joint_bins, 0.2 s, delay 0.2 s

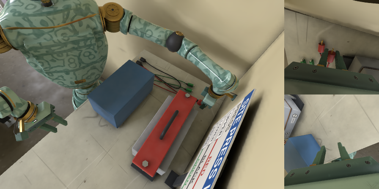R joints 99 45 -90 119 -112 79 -136, 442 -92 141, 12 38 -92, 15 -92 -36, 40. L joints 75 58 -57 51 113 -118 64, 512 569 55, -6 -2 -100, 57 -82 -2, 22. Torso joints 321. Base. Camera 766 121 742, -50 21 -84, 34 94 3

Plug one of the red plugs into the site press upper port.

132 113 134 124 124 129 146 93 149 132 120 141 173 93 157 0 128 128 128 128
